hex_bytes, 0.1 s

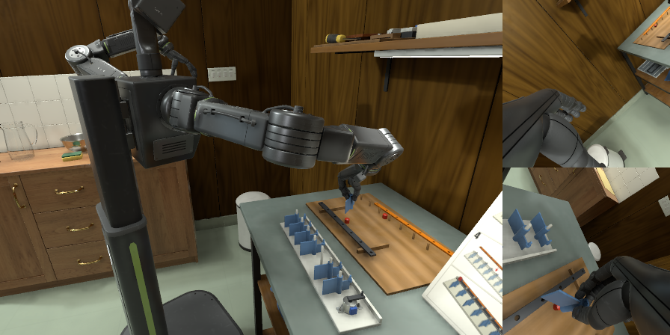R 273 386 734, 21 97 12, -54 2 84, 6, tips 13 29 105, 20 48 105, 6 48 106, -9 34 53, -18 33 48. L -297 79 1291, 0 100 -1, -99 0 -17, 81, tips 13 10 103, 18 -89 104, 3 -90 105, -11 -90 102, -24 -88 86. Camera 1310, -1 36 93, 100 4 0

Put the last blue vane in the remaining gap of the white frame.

8E47807CA83980D8F5FFF800800800800800800800800800800800800800800800800800800800800800000800800800800800800800800800800800800800800800
